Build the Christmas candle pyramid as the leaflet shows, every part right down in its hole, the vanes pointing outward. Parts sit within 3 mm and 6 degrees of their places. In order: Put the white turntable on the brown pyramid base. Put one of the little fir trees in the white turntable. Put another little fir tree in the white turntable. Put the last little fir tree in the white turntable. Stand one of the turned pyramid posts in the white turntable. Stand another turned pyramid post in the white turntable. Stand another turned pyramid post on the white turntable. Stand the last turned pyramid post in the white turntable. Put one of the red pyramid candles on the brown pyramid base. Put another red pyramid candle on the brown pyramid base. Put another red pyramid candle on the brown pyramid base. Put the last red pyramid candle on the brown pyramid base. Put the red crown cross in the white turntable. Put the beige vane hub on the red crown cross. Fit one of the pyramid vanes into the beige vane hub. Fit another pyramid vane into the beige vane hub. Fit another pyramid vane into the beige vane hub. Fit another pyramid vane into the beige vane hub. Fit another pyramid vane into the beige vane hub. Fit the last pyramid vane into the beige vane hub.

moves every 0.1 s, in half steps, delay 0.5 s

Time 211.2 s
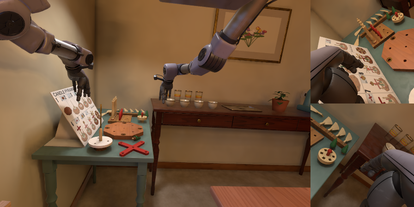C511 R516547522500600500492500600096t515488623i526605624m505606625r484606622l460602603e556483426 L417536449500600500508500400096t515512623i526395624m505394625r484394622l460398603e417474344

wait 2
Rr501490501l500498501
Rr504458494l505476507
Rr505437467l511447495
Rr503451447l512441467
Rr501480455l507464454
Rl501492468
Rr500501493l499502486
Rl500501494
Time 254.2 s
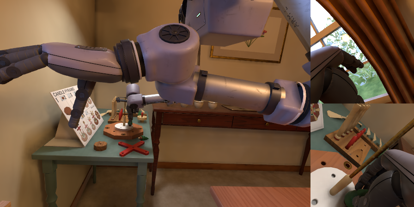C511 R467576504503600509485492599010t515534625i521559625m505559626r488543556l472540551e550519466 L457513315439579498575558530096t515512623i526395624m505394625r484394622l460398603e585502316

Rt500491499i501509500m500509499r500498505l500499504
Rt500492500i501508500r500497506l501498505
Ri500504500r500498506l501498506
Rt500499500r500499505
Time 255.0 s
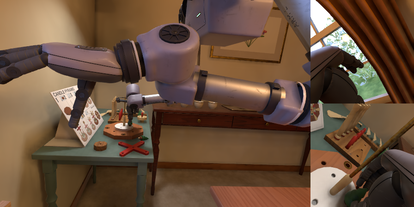C511 R467577504503600509485492599030t515524624i523570625m505569625r489540561l473538555e550519466 L457513315439579498575558530096t515512623i526395624m505394625r484394622l460398603e585502316

R505464516500496500500
R511470540500490500500
R515474565498484501500
R518476585498476501500
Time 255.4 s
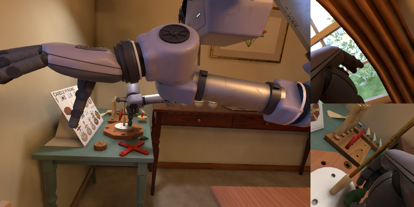C511 R467575504503600509485492599031t515524624i523570625m505570625r489540566l473538559e550518467 L457513315439579498575558530096t515512623i526395624m505394625r484394622l460398603e585502316

R518482598498470501500
R516490602498468501500
R513500604500470503500
R508510605500470503500
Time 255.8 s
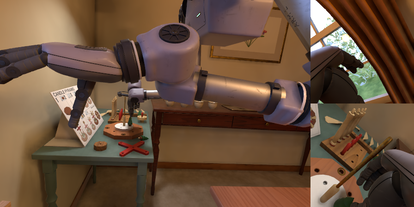C511 R468567510502600509480492598031t515524624i523570625m505570625r489540566l473538559e555516477 L457513314439579498576558530096t515512623i526395624m505394625r484394622l460398603e585502315

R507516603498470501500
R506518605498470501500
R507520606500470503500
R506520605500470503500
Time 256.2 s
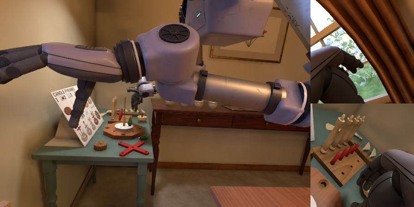C511 R472564530500600508460493591031t515524624i523570625m505570625r489540566l473538559e564500506 L458513315439579499576558530096t515512623i526395624m505394625r484394622l460398603e585502315

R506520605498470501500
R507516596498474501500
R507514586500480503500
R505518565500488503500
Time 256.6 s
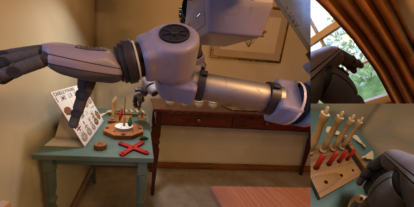C511 R473568552497600507441493580031t515524624i523570625m505570625r489540566l473538559e562483524 L458513315439579499576558530096t515512623i526395624m505394625r484394622l460398603e585502315

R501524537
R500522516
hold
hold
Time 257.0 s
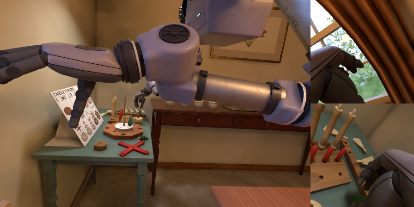C511 R474572573495600504426494567031t515524624i523570625m505570625r489540566l473538559e557480528 L457513315439579498576558530096t515512623i526395624m505394625r484394622l460398603e585502315

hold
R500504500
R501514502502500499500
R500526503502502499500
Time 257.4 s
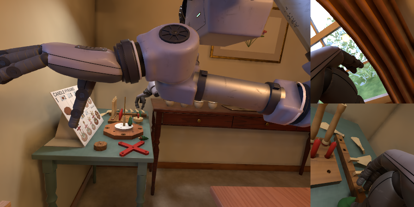C511 R475575580494600504424493564031t515524624i523570625m505570625r489540566l473538559e554485525 L457513314439579498575558530096t515512623i526395624m505394625r484394622l460398603e585502316

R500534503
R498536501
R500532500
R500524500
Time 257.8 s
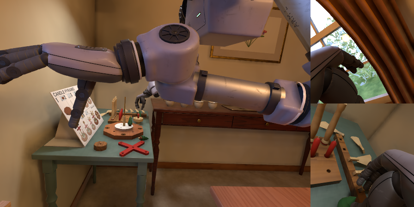C511 R475576580494600504424493564031t515524624i523570625m505570625r489540566l473538559e553486525 L457513315439579498575558530096t515512623i526395624m505394625r484394622l460398603e585502316

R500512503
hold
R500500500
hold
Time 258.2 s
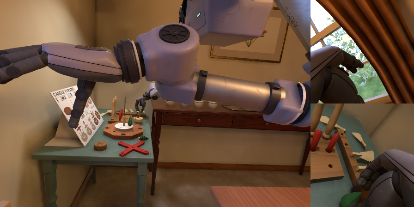C511 R475583581495600505424493565031t515524624i523570625m505570625r489540566l473538559e549493520 L458513315439579498575558530096t515512623i526395624m505394625r484394622l460398603e585502316

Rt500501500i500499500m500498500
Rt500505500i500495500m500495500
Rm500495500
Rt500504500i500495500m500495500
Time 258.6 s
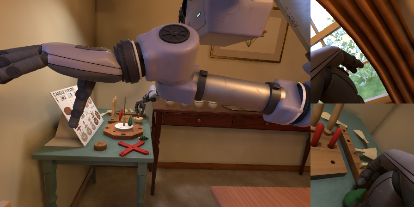C511 R475585581495600505424493565031t515524624i523570625m505570625r489540566l473538559e547494519 L457513315439579498575558530096t515512623i526395624m505394625r484394622l460398603e585502316

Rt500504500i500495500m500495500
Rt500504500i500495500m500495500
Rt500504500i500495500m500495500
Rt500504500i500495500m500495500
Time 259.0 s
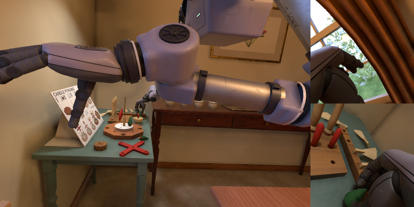C511 R475585581495600505424493565023t515528624i522566625m505566625r489540566l473538559e547494519 L457513315439579498575558530096t515512623i526395624m505394625r484394622l460398603e585502316

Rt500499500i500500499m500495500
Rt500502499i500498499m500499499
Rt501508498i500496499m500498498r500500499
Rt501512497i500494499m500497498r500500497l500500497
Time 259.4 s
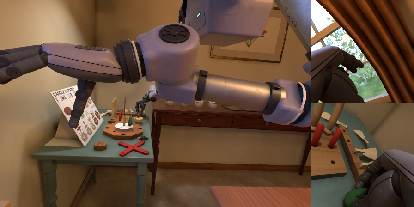C511 R475585581495600505424493565014t515532624i522561626m505560625r489540566l473538559e547494519 L457513315439579498575558530096t515512623i526395624m505394625r484394622l460398603e585502316

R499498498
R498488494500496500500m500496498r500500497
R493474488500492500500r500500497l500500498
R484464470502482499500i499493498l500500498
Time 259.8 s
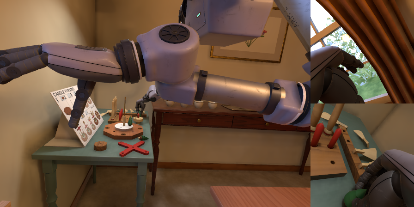C511 R475585581495600505424493565012t515532624i522559625m505558625r489540566l473538559e547494519 L457513315439579498575558530096t515512623i526395624m505394625r484394622l460398603e585502316

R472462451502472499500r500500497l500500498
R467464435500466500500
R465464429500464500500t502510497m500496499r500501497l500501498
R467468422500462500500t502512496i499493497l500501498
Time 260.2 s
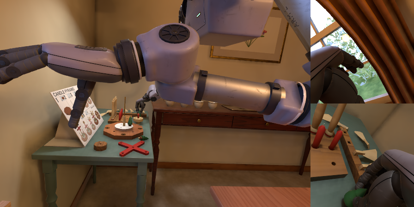C511 R474583579495600505422493563010t515534624i522559626m505557625r489540562l473538556e550492520 L457513315439579498575558530096t515512623i526395624m505394625r484394622l460398603e585502315

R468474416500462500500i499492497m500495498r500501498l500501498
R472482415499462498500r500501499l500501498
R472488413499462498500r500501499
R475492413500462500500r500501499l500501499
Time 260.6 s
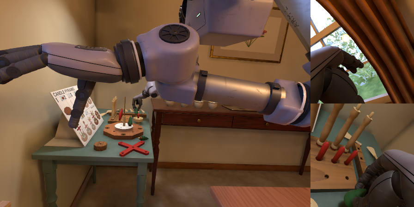C511 R468575567494600505410492544010t515533624i521559626m505557625r488541558l473538554e554485525 L458513315439579498576558530096t515512623i526395624m505394625r484394622l460398603e585502315

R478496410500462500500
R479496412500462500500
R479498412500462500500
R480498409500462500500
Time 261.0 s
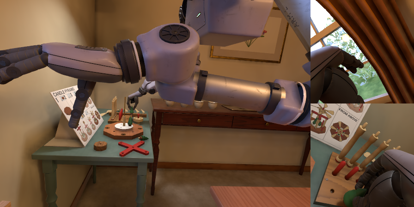C511 R461571550494600504402493518009t515534624i522559625m505557625r488542556l472540551e556483526 L457513315439579498575558530096t515512623i526395624m505394625r484394622l460398603e585502316

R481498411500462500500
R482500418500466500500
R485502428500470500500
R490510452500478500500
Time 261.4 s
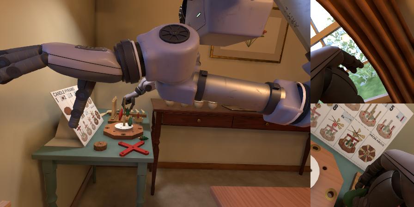C511 R456570531492600503401493490009t515534624i522559625m505557625r488543556l472540551e556487523 L457513315439579498575558530096t515512623i526395624m505394625r484394622l460398603e585502316

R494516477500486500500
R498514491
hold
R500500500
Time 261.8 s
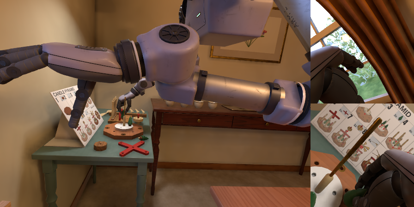C511 R453570513491600502406493466009t515534624i522559625m505557625r488543556l472540551e554493518 L457513315439579498575558530096t515512623i526395624m505394625r484394622l460398603e585502316

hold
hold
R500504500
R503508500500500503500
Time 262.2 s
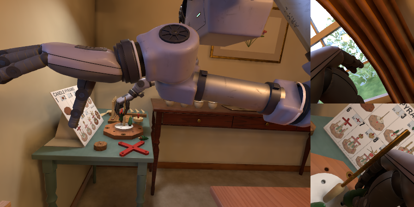C511 R452573510491600501409493460009t515534624i522559625m505557625r488543556l472540551e553496515 L458513315439579498575558530096t515512623i526395624m505394625r484394622l460398603e585502316

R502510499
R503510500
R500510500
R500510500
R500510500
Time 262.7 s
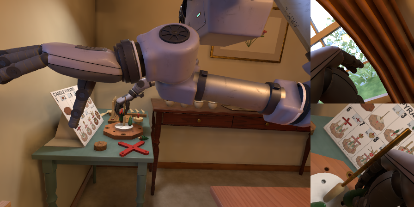C511 R452573510491600501409492460009t515534624i522559625m505557625r488543556l472540551e553497515 L457513315439579498575558530096t515512623i526395624m505394625r484394622l460398603e585502316

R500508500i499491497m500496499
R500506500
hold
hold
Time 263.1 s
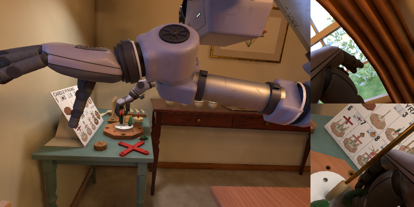C511 R452575510490600501409491460009t515534624i522559625m505557625r488543556l472540551e553498513 L457513315439579498575558530096t515512623i526395624m505394625r484394622l460398603e585502316

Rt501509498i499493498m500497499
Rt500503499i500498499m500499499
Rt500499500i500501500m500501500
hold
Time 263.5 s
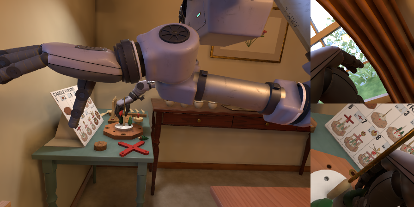C511 R452577510490599501409491460009t515534624i521559625m505556626r488543556l472540551e552499513 L457513315439579498575558530096t515512623i526395624m505394625r484394622l460398603e585502316

Rt500499500i500501500m500501500
Ri500501500m500501500
Rt500497500i500503500m500504500
Rt501493500i501507500m500509500r500499503l500499502
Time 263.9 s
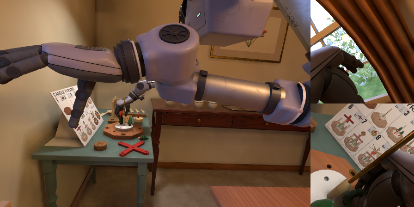C511 R452577510490600501409491460011t515533624i522560625m505557625r488543556l472540551e552499513 L457513315439579498575558530096t515512623i526395624m505394625r484394622l460398603e585502316

Rt501490500i501509500m500511500r500498506l500499504
Rt500494500i501506500r500497507l500499504
Rt500498500r500499506l500499505
Rt500501500r500500504l500499504
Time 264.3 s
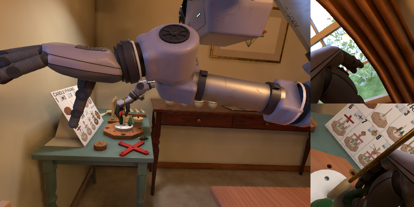C511 R452577510490600501409491460015t514531624i522562626m505559626r488543556l472540551e552499513 L457513315439579498575558530096t515512623i526395624m505394625r484394622l460398603e585502316

R500496500l500499504
R500482500r500500502
R501468502r500500501
R503456500
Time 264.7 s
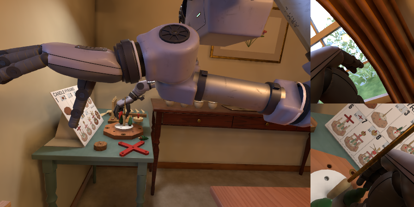C511 R452577510490600501409491460032t515523624i523570626m505570626r489540563l473539556e552499513 L457513315439579498575558530096t515512623i526395624m505394625r484394622l460398603e585502316

R503456500
R502472499
hold
R499500498
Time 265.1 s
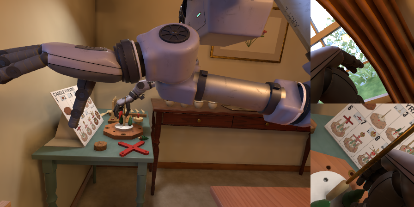C511 R452573510490600501409491460031t515524624i523570626m505570626r489540566l473538560e553496515 L457513315439579498575558530096t515512623i526395624m505394625r484394622l460398603e585502315

hold
R502500503501498502500t500498500i500501500m500502500
R514500517504488502500t500495500i500504500m500505500
R524502534507476502500
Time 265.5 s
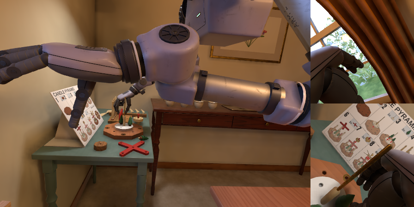C511 R453567510490600501409492460031t515524624i523570626m505570626r489540566l473538560e555492519 L457513315439579498576558530096t515512623i526395624m505394625r484394622l460398603e585502315

R533506548511468504500
R537510550511466504500t500499500
R543514548511464504500
R544514547509464505500
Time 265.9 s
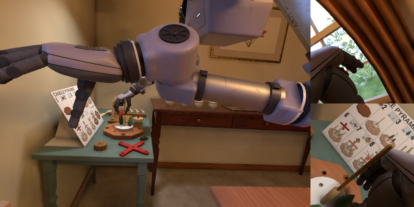C511 R454567511489599502410491457035t515522624i523572626m505572626r489540566l473538560e555490521 L457513314439579498575558530096t515512623i526395624m505394625r484394622l460398603e585502316

R546514543509464508500
R551514539509464508500
R554516527508464507500
R559518510506462508500
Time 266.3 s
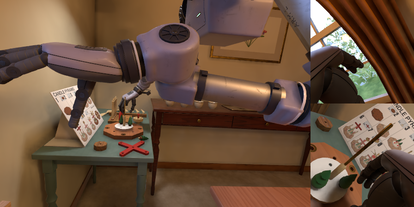C511 R461569522485599507424493436040t515519624i523574626m505575626r489540566l473538560e552477531 L457513315439579498576558530096t515512623i526395624m505394625r484394622l460398603e585502315

R556516487507464509500
R551514468507464509500
R541510452506464511500
R535508444505462509500
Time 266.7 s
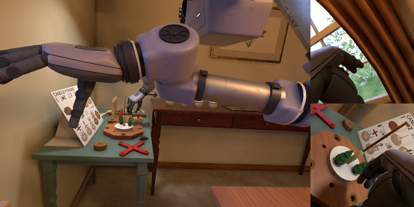C511 R471572530477597509443494418040t515519624i523574626m505575626r489540566l473538560e549468536 L457513315439579498576558530096t515512623i526395624m505394625r484394622l460398603e585502315

R530508444505464509500
R526506442503464510500
R522506440501464512500
R519506440501464512500
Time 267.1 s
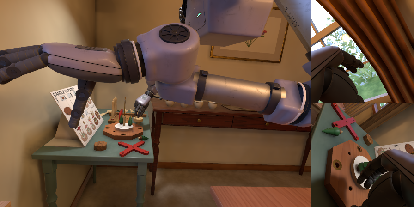C511 R481575524467594507467495406040t515519624i523574626m505575626r489540566l473538560e552467536 L457513315439579498576558530096t515512623i526395624m505394625r484394622l460398603e585502316

R517508441501464512500
R517508441501464512500
R516508439500464513500
R514510441499466511500
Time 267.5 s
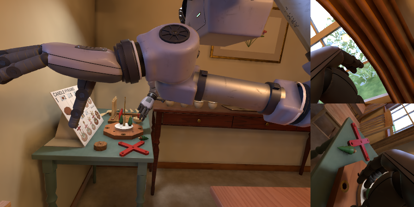C511 R487577511459591499493496400040t515519624i523574626m505575626r489540566l473538560e556470534 L457513315439579498575558530096t515512623i526395624m505394625r484394622l460398603e585502316

R512512440499466511500
R510514441499464511500
R508516443496464511500
R505520445495466509500
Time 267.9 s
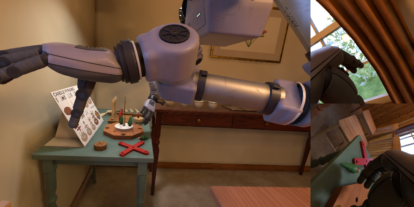C511 R490578498452587488520498402040t515519624i523574626m505575626r489540566l473538560e561477529 L458513315439579498575558530096t515512623i526395624m505394625r484394622l460398603e585502316

R501526459496474508500
R497528474498482504500
R497520487500490503500
hold
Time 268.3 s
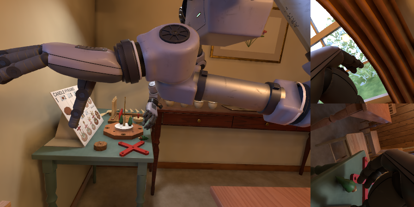C511 R492581485450583474545499411040t515519624i523574626m505575626r489540566l473538560e564487520 L458513315439579498575558530096t515512623i526395624m505394625r484394622l460398603e585502316

hold
hold
R494516499
R490534497
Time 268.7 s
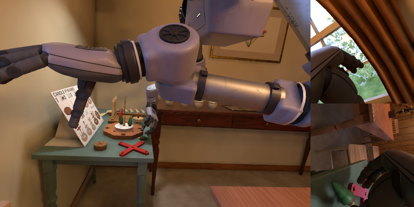C511 R492586478451580465558500418040t515519624i523574626m505575626r489540566l473538560e563496511 L457513314439579498575558530096t515512623i526395624m505394625r484394622l460398603e585502316

R489540493
R492532493
R495520497
hold
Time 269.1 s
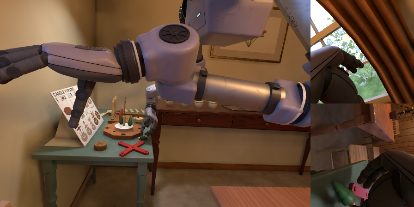C511 R492587478451580465558500418040t515519624i523574626m505575626r489540566l473538560e563498510 L458513315439579498575558530096t515512623i526395624m505394625r484394622l460398603e585502316

hold
hold
hold
Rt500502500i500497500m500498500
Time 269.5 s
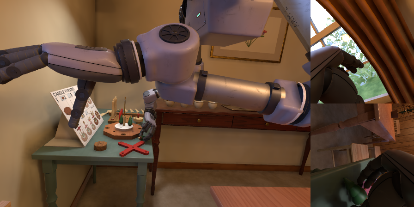C511 R490594477450580465557500418040t515519624i523574626m505575626r489540566l473538560e560503504 L457513315439579498575558530096t515512623i526395624m505394625r484394622l460398603e585502316

Rt500505500i499494500m500494500
hold
Rt500504500i499494500m500494500
Rt500503500i499494500m500494500
Rt500503501i499494500m500494500
Rt500499500i499494499m500499499
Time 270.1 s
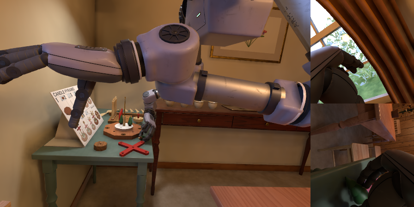C511 R490594477451580465557500418036t515521624i523571626m505572626r489540566l473538560e560503504 L457513315439579498575558530096t515512623i526395624m505394625r484394622l460398603e585502316

Rt500502499i500498499m500498499
Rt501508498i500497499m500496499r500500499l500500499
Rt501514497i500496499m500494498r500500497l500500497
R499498498t501511498m500495498
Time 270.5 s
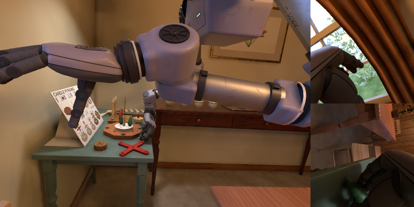C511 R490594477451580465557500418026t515524625i522563626m505565626r489540566l473538560e560503504 L457513315439579498575558530096t515512623i526395624m505394625r484394622l460398603e585502316

R495488494r500500497l500500498
R487476487r500500497l500500498
R472472471m500494498l500500498
R455474452r500500497l500500498
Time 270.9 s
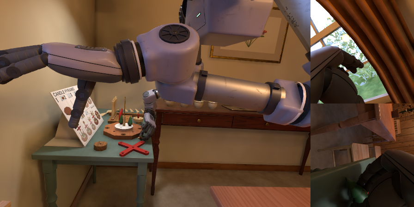C511 R490594477451580465557500418024t515525624i522563625m505565626r489540565l473538558e560503504 L457513315439579498575558530096t515512623i526395624m505394625r484394622l460398603e585502316

R437474432t500511498l500501498
R426474425r500501497l500501498
R419474426l500501498
R416476428i500495498r500501498l500501498
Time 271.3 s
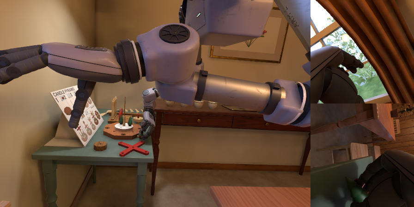C511 R487590474451580466557500418024t515525624i522563625m505565625r489540561l473538555e560503504 L458513315439579498576558530096t515512623i526395624m505394625r484394622l460398603e585502316

R422482442t501512497r500501499
R433488456500500497500r500501499l500501499
R445492472504494492500m500493497r500501499
R455496482510486487500i500494499
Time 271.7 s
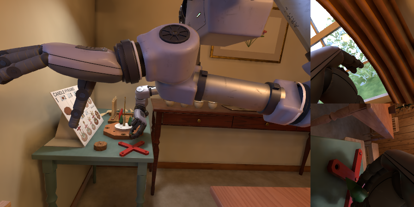C511 R473584459451580465558500418024t515525624i522563626m505565625r488541557l473539553e553512491 L458513315439579498575558530096t515512623i526395624m505394625r484394622l460398603e585502316

R460496488515478483500
R460498491520474480500t501513497
R461498495521474478500
R460500498522474480500
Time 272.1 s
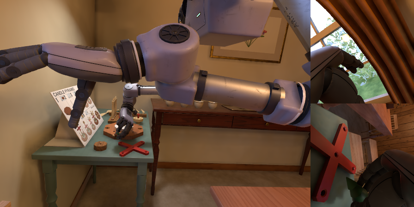C511 R458582450453581465559499419023t515525624i522563625m505565625r488542556l472540551e540517479 L458513315439579498575559530096t515512623i526395624m505394625r484394622l460398603e585502316

R462500504524474482500
R463500508524474482500
R467502513525474483500
R470502521525474483500
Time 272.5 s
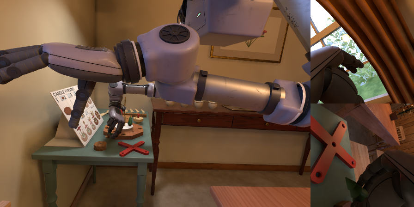C511 R450582448471591469572500431023t515525624i522562626m505565625r488543556l472540551e521518469 L457513315439579498575559530096t515512623i526395624m505394625r484394622l460398603e585502316

R477502526526474485500
R483502526526474487500
R489502529527472489500
R493500531528474491500
